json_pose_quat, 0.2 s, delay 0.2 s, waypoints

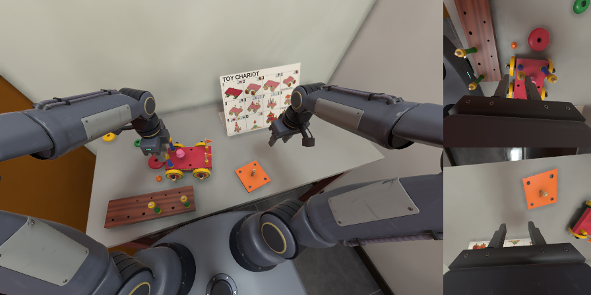R 334 -333 173, 14 1 -99, -1 100 1, 47. L 404 85 171, -2 0 -100, 97 -25 -2, 34. Base. Camera 41 -22 669, 54 -17 -82, -29 -96 0
{"right": {"position": [0.334, -0.333, 0.173], "rotation": [0.068, -0.006, 0.998, 0.005], "gripper": 0.047}, "left": {"position": [0.404, 0.085, 0.171], "rotation": [0.008, -0.790, -0.613, 0.008], "gripper": 0.034}, "base": [0.000, 0.000, 0.000]}

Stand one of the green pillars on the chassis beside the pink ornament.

{"left": {"position": [0.288, 0.142, 0.157], "rotation": [0.004, -0.816, -0.578, 0.000], "gripper": 0.039}, "base": [0.000, 0.000, -0.001]}
